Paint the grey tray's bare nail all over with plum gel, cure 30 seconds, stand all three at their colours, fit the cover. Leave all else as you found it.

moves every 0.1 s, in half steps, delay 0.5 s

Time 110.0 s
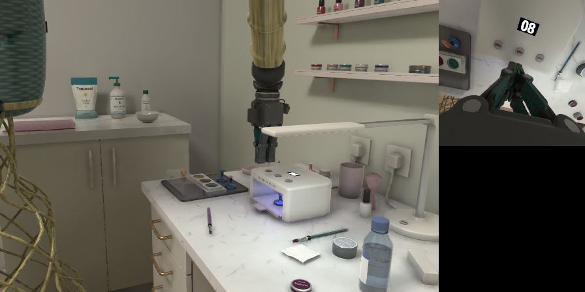C513 R531560490500600500542500409000e506425402

hold
hold
hold
hold
hold
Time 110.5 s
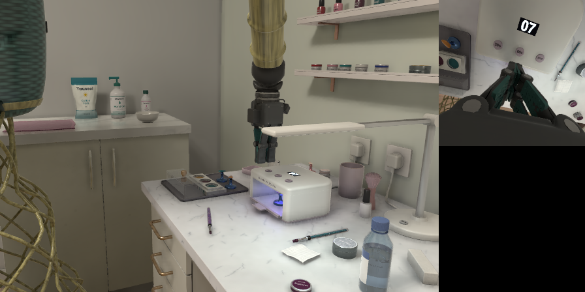C513 R531560490500600500542500409000e506425402

hold
hold
hold
hold
hold
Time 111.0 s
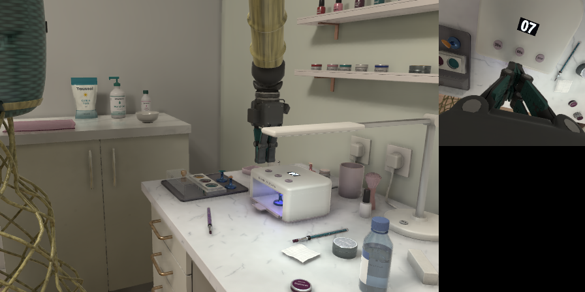C513 R531560490500600500542500409000e506425402

hold
hold
hold
hold
hold
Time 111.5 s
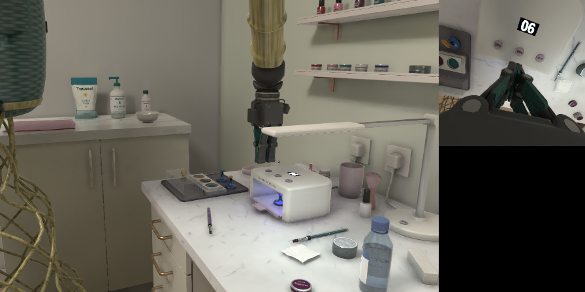C513 R531560490500600500542500409000e506425402

hold
hold
hold
hold
hold
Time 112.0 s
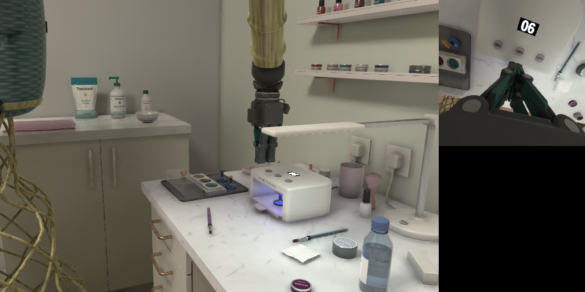C513 R531560490500600500542500409000e506425402

hold
hold
hold
hold
hold
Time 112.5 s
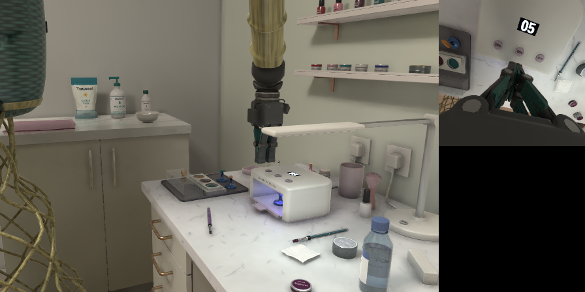C513 R531560490500600500542500409000e506425402

hold
hold
hold
hold
hold
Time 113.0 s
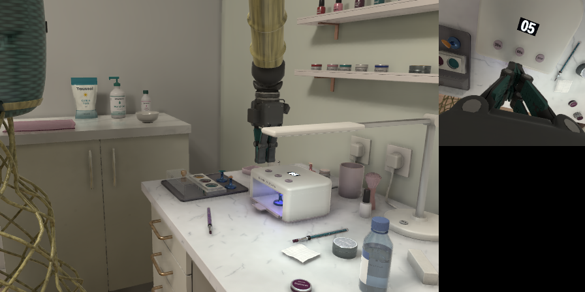C513 R531560490500600500542500409000e506425402

hold
hold
hold
hold
hold
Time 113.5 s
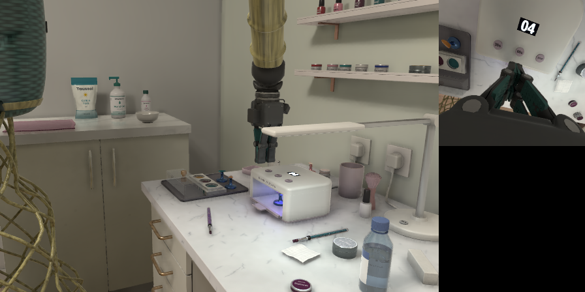C513 R531560490500600500542500409000e506425402

hold
hold
hold
hold
hold
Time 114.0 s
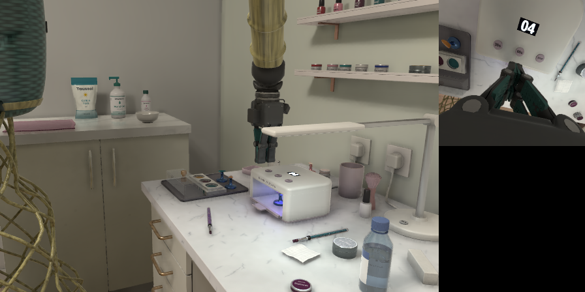C513 R531560490500600500542500409000e506425402

hold
hold
hold
hold
hold
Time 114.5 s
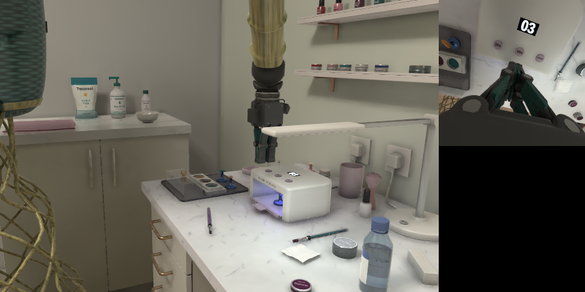C513 R531560490500600500542500409000e506425402

hold
hold
hold
hold
hold
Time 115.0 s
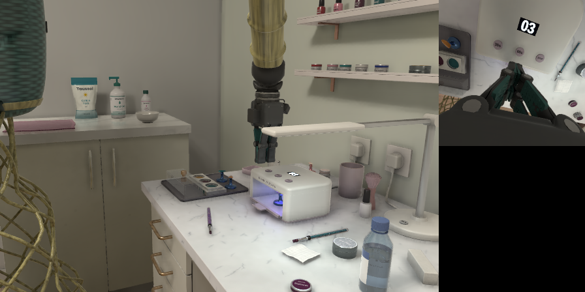C513 R531560490500600500542500409000e506425402

hold
hold
hold
hold
hold
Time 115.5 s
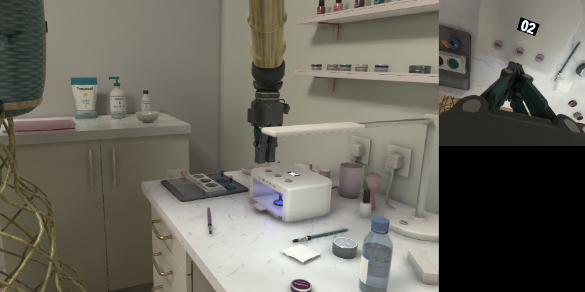C513 R531560490500600500542500409000e506425402

hold
hold
hold
hold
hold
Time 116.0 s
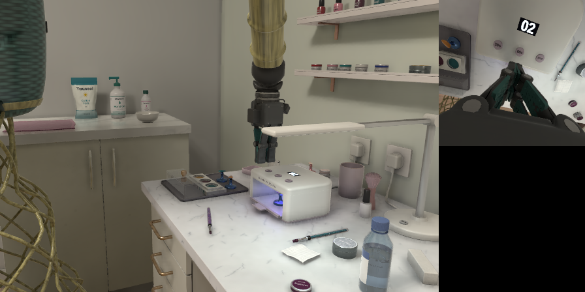C513 R531560490500600500542500409000e506425402

hold
hold
hold
hold
hold
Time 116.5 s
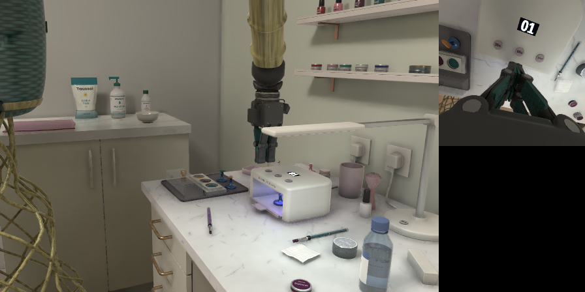C513 R531560490500600500542500409000e506425402

hold
hold
hold
hold
hold
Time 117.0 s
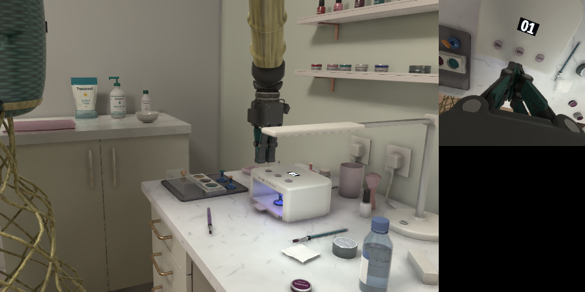C513 R531560490500600500542500409000e506425402

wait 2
R490506493500500500512
R478512485500500500535
R466524478
R462536476500500500532
R471556482
R487570491500500500511
R500580497
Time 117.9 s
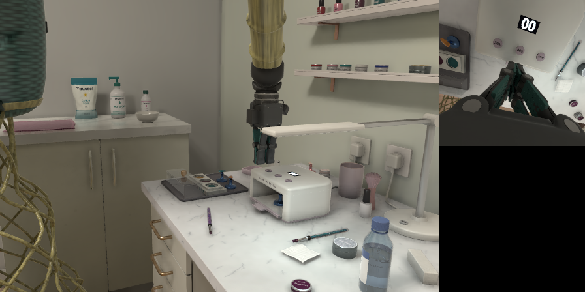C513 R530561489500600500542500409008e506425402

R504578504
R507568504
R503558503
R500542503
R500532500
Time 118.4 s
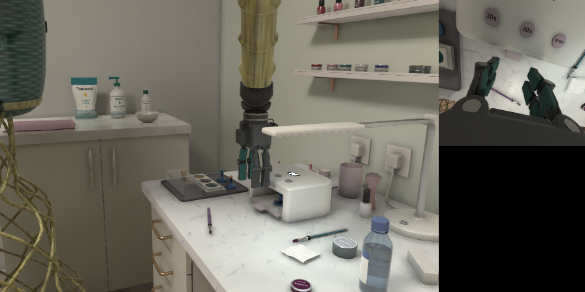C513 R523575485500600500542500409058e507430402

R500516500
hold
hold
R499498501500498500479
hold
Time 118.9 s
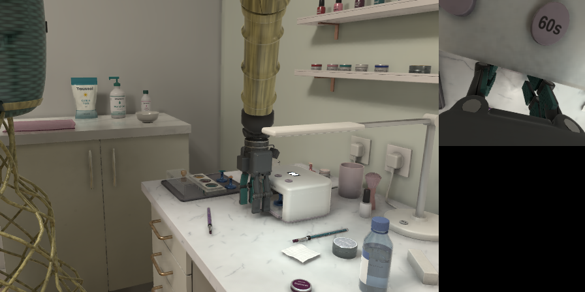C513 R524591485500600500542500409058e510441410

hold
hold
hold
R500498500500502500492
Re498504490
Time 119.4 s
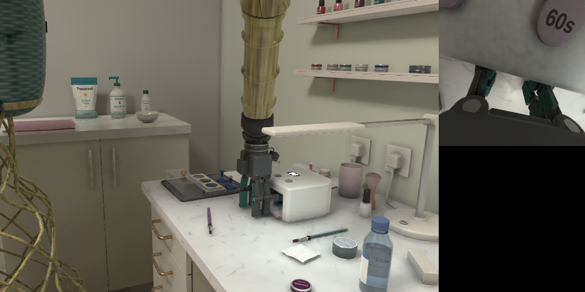C513 R524593485500600500542500409052e510442411

hold
hold
hold
R501498501500500500500
R491498498
R474500490
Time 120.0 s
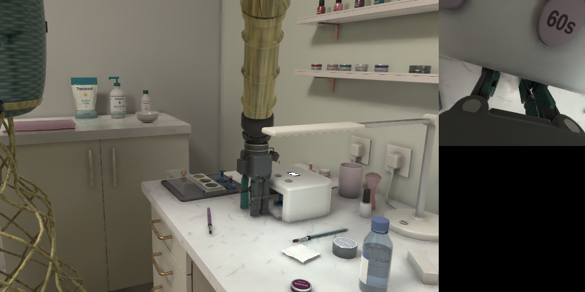C513 R524593485500600500542500409043e510442410

R460498482
R451498477
R448500477
R445500477
R451500480
R462500482
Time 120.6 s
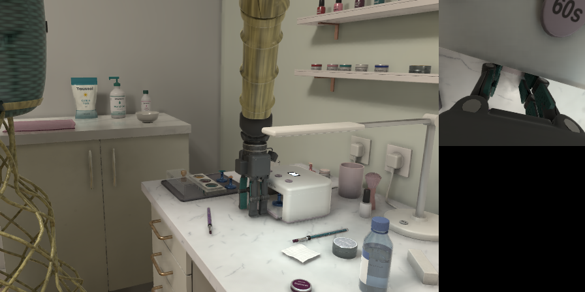C513 R522593484500600500542500409043e510442409

R475500488
hold
hold
hold
R499500501497500500513
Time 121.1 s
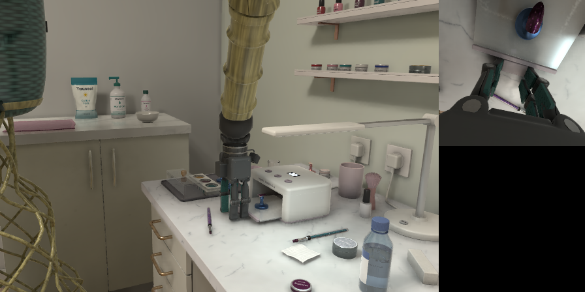C513 R509593478500600501542501409043e508441402

hold
hold
hold
hold
hold
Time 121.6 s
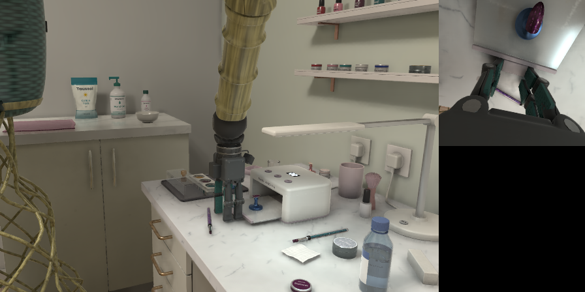C513 R506593477500600501542501409043e508441401

R500482500
R500464500
R499444501
R500436500500500500493
R513440506
R528456514500500500481
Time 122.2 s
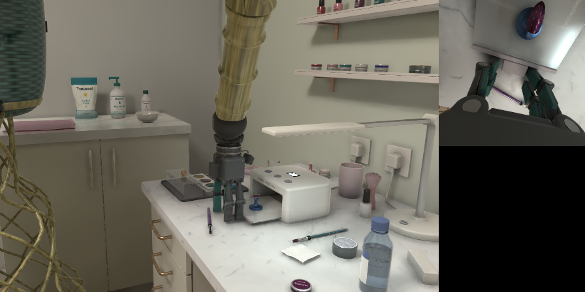C513 R506593477500600500542500409056e508441402

R547476526
R558490531499500501492
R552496529
R536496520
R519498509
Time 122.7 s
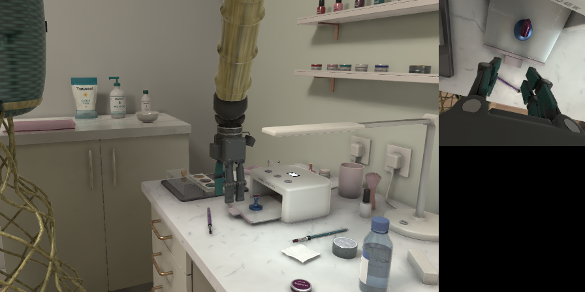C513 R507579477500600500542500409049e505433397

R506498503501500499500
hold
hold
hold
R503510500500496500500
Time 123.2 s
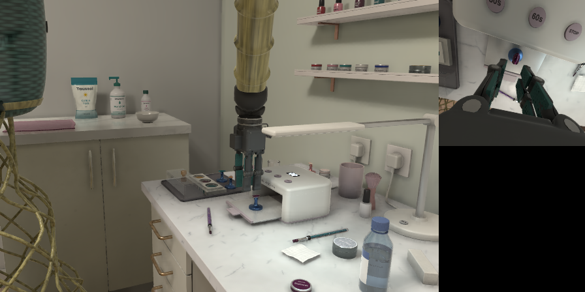C513 R520576484499600499542500409030e507431403

R506522500500494500500
R504530501500496500500
R504532501500496500500
R503528500
R500522500
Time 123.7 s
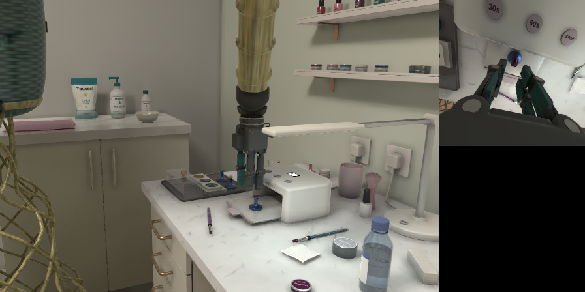C513 R521576484500600500542500409030e507431403

R499512501
hold
hold
R497498500500500500478
hold
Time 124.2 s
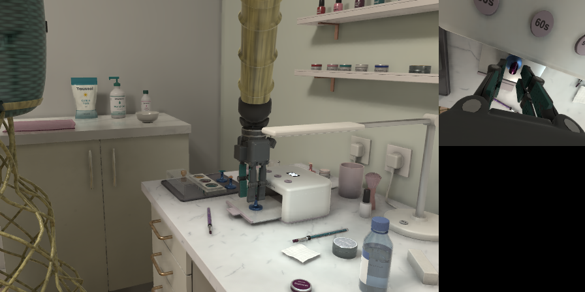C513 R522584484500600500546500411030e508435406

R500500500
hold
hold
hold
R499480501500500500495
